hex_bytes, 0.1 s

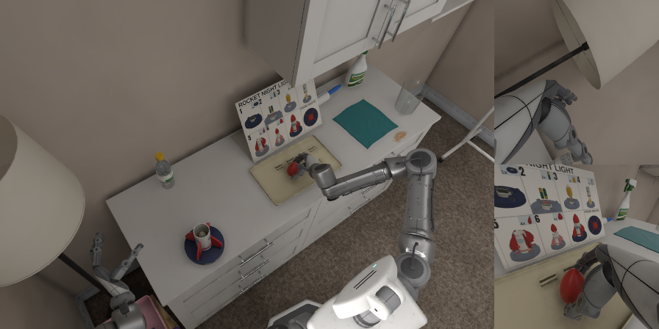R 238 1297 846, -48 87 15, 30 0 95, 69, tips 12 8 134, 25 93 135, 7 94 135, -11 44 71. L -355 978 375, 23 -16 96, 97 3 -23, 104, tips 9 10 133, 25 -112 135, 7 -113 135, -11 -113 131. Base. Camera 1333, 2 83 56, 100 -2 0

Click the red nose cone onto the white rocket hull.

8017FD8168008008006E1800800800800800800800800800800800800800800800800800800000800800800800800800800800800800800800800800800
